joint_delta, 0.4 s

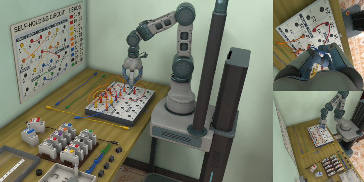R joints 74 -87 -3 132 7 50 -102, 374 -129 109, 3 -7 -100, -33 94 -8, 0, tips 0 28 121, 10 0 157, 0 39 159, -10 0 157. Torso joints 587. Base. Camera -162 1314 870, 29 -83 -47, -93 -36 6

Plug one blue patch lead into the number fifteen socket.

R429255573562849442590500t500500500i486500492m500496499r513500493 B500500500
